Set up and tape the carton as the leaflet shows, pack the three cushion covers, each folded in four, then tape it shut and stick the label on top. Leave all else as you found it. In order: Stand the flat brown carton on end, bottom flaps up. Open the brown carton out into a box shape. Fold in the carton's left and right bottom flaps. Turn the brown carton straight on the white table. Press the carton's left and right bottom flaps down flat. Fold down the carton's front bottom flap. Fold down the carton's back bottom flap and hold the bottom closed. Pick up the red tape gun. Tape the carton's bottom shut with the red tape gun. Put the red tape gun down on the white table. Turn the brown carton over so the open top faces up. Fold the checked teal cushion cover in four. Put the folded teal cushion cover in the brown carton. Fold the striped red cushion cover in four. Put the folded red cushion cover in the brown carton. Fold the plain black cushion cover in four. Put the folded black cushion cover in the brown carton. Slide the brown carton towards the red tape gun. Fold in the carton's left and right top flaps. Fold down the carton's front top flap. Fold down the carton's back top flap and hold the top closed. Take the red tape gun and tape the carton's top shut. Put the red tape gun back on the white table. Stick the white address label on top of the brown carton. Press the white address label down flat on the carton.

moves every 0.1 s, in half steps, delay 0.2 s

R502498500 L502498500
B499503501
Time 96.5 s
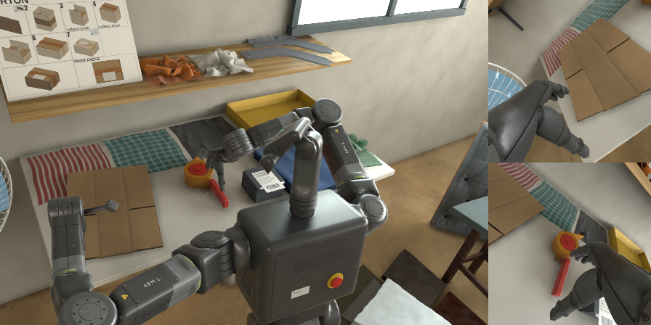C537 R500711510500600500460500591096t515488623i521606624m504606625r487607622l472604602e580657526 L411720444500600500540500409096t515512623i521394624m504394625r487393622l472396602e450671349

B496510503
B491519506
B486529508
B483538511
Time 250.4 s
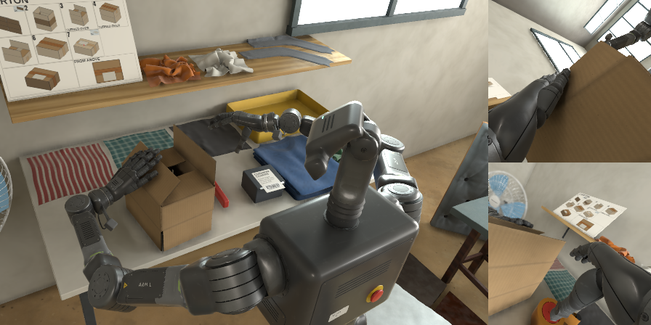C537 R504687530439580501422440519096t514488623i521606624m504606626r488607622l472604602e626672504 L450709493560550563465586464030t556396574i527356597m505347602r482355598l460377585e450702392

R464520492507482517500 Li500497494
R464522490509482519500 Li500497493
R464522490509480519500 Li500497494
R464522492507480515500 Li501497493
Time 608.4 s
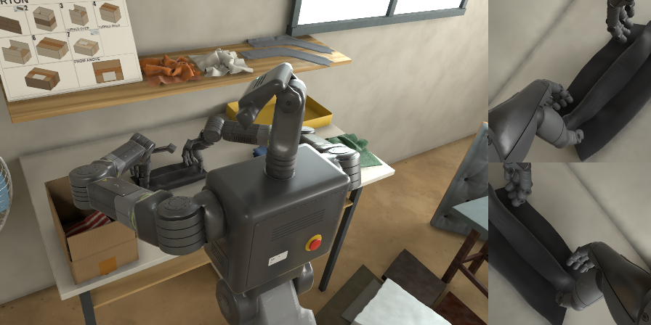C537 R477746566507600494427509568055t515512625i521582626m504582625r487582622l472584609e567684531 L436746541503600491529491405055t515488624i521418626m504418625r488418621l473416609e423677446

R487498521503500504500 L490498522504500501500
R487496521 L489498520
R489494518502500502500 L489494518504500499500
R489490516 L487490519504500501500
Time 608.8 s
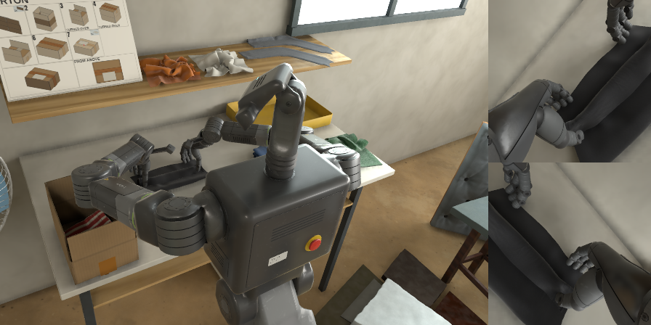C537 R475746570504600496427505568056t515511625i521582626m504582625r487583622l472585609e566684532 L434746544502600495529494404056t515488624i521418625m504418625r488418621l472415609e424676448

R489488516502500502500 L487488519
R489486516 L489486518
R491484518 L489484516
R491482516 L493482516
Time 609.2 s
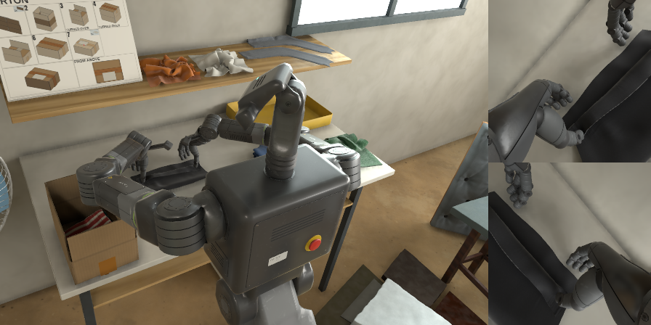C537 R472745574503600497427504568056t515511625i521582626m504582625r487583622l472585609e562683531 L431745549501600496529496404056t515488624i521418625m504418625r488418621l472415609e426676451

R490480512 L492480514
R494476511 L492476510
R496474509 L494474509
R495474507 L495474507
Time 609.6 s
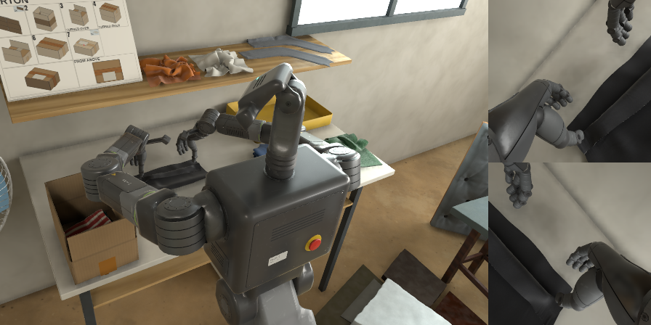C537 R470741578503600497427504568056t515511625i521582626m504582625r487583622l472585609e558681531 L429741552501600496529496404056t515488624i521418625m504418625r488418621l472415609e428675453

L498484502
R500494500
hold
hold
